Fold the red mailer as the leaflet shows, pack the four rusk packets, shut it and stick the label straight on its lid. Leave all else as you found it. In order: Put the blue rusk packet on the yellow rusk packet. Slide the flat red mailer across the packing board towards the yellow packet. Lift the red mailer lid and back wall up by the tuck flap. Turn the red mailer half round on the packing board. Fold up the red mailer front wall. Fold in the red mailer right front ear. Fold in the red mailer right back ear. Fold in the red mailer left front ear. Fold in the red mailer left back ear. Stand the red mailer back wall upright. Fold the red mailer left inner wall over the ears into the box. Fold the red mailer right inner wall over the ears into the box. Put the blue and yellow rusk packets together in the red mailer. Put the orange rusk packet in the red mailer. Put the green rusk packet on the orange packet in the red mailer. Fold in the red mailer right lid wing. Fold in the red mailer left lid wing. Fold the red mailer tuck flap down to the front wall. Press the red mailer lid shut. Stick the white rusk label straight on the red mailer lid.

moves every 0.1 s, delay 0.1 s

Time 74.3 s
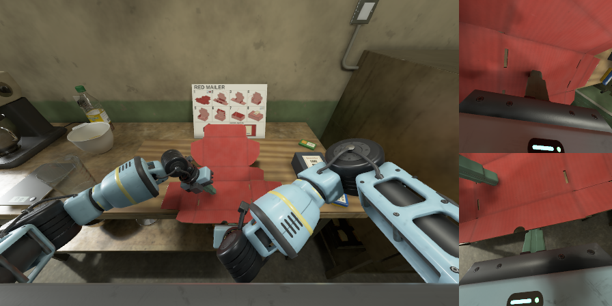C542 R501631304494581559600507500000e568558304 L485631336552585509586448499000e396588283 E500542

R500476520490500500500
R500481526490500500500
R500487529490499500500
R499494532491499500500
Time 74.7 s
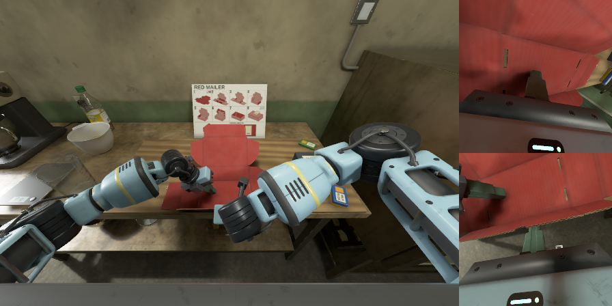C542 R500623312494589546600506501000e575549304 L485631336552585510586448499000e396588283 E500542

R500502532492500500500
R500511530492500500500
R501514525493500500500
R501510514
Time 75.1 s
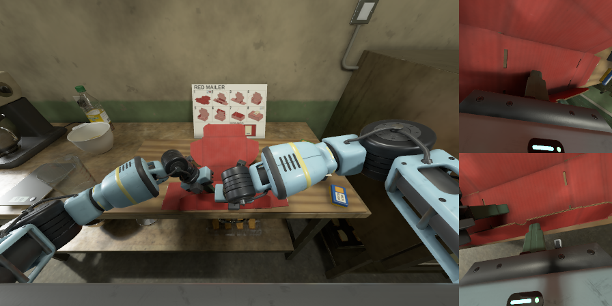C542 R500626323494594534600507500000e577550304 L485631336552585510585448499000e396588283 E500542

R501504507
hold
hold
hold
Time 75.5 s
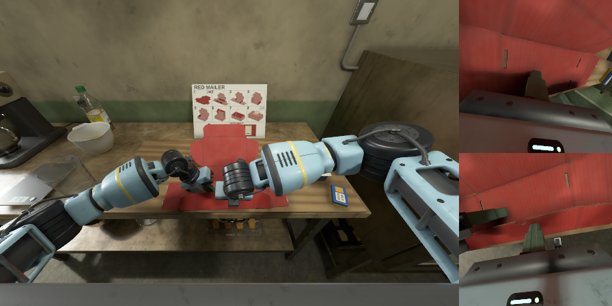C542 R500626324494594533600507500000e577550304 L485631336552585510585448499000e396588283 E500542

hold
hold
R501499500500501502500
R501493489497504508500
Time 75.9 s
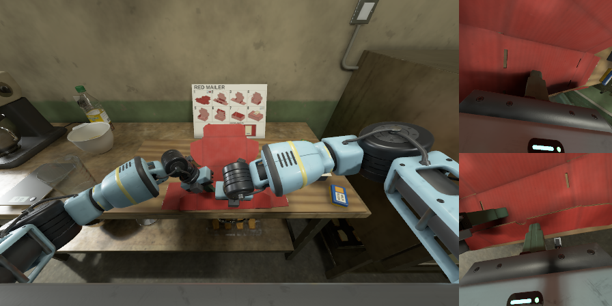C542 R500625323493594533600508500000e578550304 L485631336552585510585448499000e396588283 E500542

R501491478495506513500
R502496470494507514500
R506502470494507515500
R514505476494507515500
